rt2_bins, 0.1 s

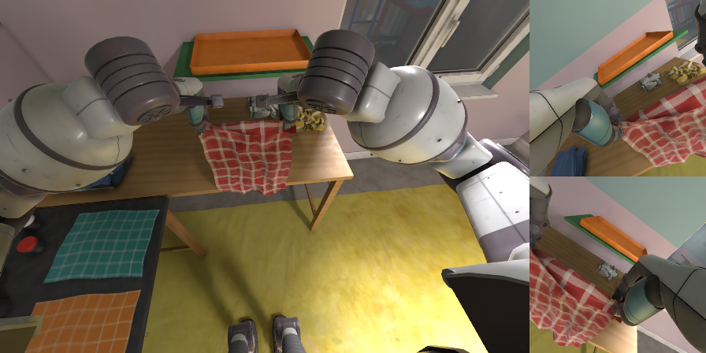R 526 -106 409, 18 0 -98, 98 1 18, 0, tips 21 51 151, 29 70 153, 6 69 153. L 535 117 409, 18 0 -98, -98 -1 -18, 0, tips 21 -52 152, 30 -70 155, 6 -65 153. Base. Head -6 54. Camera 113 -7 749, 58 -6 -81, -10 -100 0

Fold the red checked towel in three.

0 127 128 114 128 132 128 255 128 128 128 128 128 128 128 128 128 128 128 114 128 132 129 255 128 128 128 128 128 128 128 128 128 128 128 128 128 128
